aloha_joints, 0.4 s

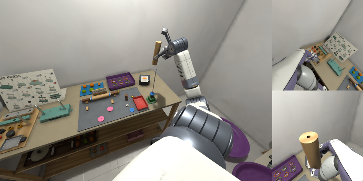R joints -1 55 50 108 35 -86 76, 444 -672 427, 70 8 -71, 11 -99 0, 31, tips 16 21 124, 24 67 126, 6 67 126, -10 42 56, -22 42 51. L joints 33 52 4 123 61 -88 90, 540 296 466, 39 -71 -58, -79 -58 18, 96, tips 15 12 123, 21 -106 124, 4 -106 125, -13 -107 122, -28 -104 102. Torso joints 806. Base. Head -49 42. Camera 105 -63 724, 49 -55 -67, -75 -66 0
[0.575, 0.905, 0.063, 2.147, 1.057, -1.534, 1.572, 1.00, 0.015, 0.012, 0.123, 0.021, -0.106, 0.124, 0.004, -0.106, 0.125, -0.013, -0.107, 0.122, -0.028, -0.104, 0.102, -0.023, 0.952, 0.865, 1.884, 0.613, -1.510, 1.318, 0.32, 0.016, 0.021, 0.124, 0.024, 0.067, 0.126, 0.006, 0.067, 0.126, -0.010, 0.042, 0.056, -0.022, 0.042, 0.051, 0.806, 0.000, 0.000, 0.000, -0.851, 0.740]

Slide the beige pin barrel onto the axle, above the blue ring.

[0.574, 0.905, 0.063, 2.147, 1.057, -1.533, 1.572, 1.00, 0.015, 0.012, 0.123, 0.021, -0.106, 0.124, 0.004, -0.106, 0.125, -0.013, -0.107, 0.122, -0.028, -0.104, 0.102, -0.103, 0.902, 0.929, 1.994, 0.596, -1.565, 1.307, 0.17, 0.019, 0.040, 0.120, 0.023, 0.059, 0.124, 0.006, 0.057, 0.122, -0.010, 0.043, 0.056, -0.021, 0.042, 0.051, 0.806, 0.000, 0.000, 0.000, -0.851, 0.740]
